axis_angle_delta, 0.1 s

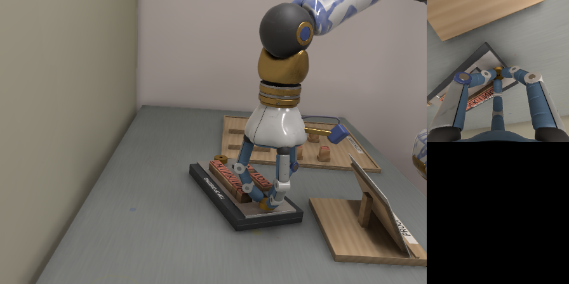R 589 308 48, -1 0 -100, 75 67 0, 13, tips 0 -12 144, 14 7 144, -14 8 145. Base. Camera 697 946 347, -2 -95 -32, -100 0 6

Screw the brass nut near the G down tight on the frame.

position: 0.0 -0.1 -0.7; rotation: -0.01 -0.01 -1.00 26.9; gripper: 1.1; thumb: 0.0 1.9 -1.2; index: -2.8 -1.6 -2.1; middle: 2.9 -1.6 -2.3
base: 0.0 0.0 0.0
